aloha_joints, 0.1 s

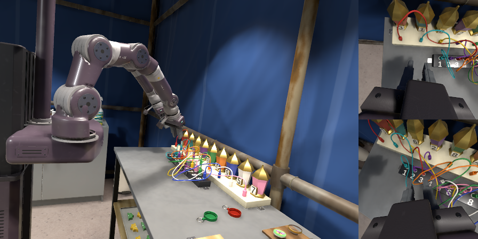R joints -30 13 58 58 20 16 -21, 531 111 1002, 44 37 -82, 56 -82 -7, 23. L joints 24 14 47 72 36 28 -60, 549 340 1008, 48 -9 -87, -13 -99 3, 23. Torso joints 736. Base. Camera 81 -902 1223, 40 91 -12, 91 -39 12
[0.419, 0.239, 0.816, 1.253, 0.630, 0.485, -1.049, 0.25, -0.528, 0.231, 1.018, 1.013, 0.356, 0.286, -0.361, 0.25, 0.736, 0.000, 0.000, 0.000]

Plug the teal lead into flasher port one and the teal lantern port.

[0.452, 0.172, 0.801, 1.347, 0.536, 0.515, -0.986, 0.25, -0.436, 0.116, 1.047, 1.111, 0.376, 0.372, -0.400, 0.25, 0.736, 0.000, 0.000, 0.000]
